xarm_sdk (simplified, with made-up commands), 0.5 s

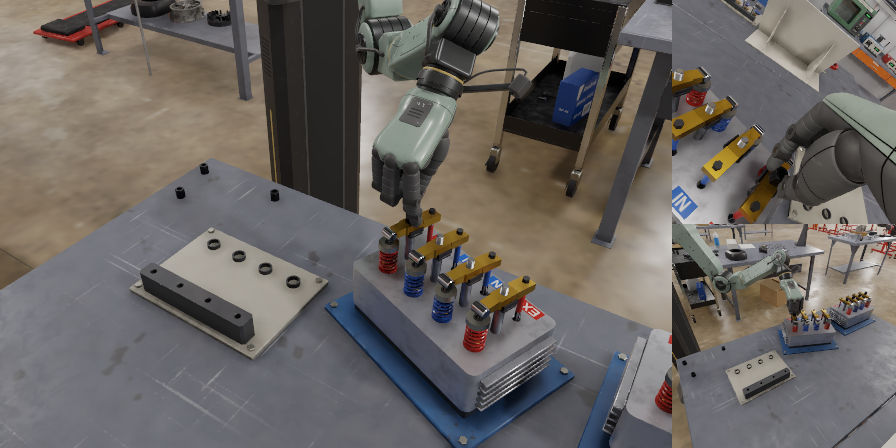R 656 -250 196, 2 -2 -100, 33 -94 3, 0, tips 7 45 149, 32 64 150, 8 54 85, -14 50 75. Base. Camera 1205 -688 703, -69 39 -61, 50 87 -1
arm.set_servo_cartesian([655.5, -249.9, 196.3, 178.3, -0.8, 19.2])
arm.set_gripper_position(0)
arm.move_thumb(6.8, 45.5, 148.6)
arm.move_index(31.8, 64.4, 150.3)
arm.move_middle(8.0, 53.9, 84.6)
arm.move_ring(-14.2, 50.2, 74.7)
base.move(0.0, 0.0, 0.0)

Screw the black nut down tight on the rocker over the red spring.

arm.set_servo_cartesian([655.5, -249.9, 195.9, 178.3, -0.8, 19.2])
arm.move_thumb(20.6, 48.7, 146.7)
arm.move_index(24.4, 61.9, 147.5)
arm.move_ring(-14.2, 50.2, 74.0)
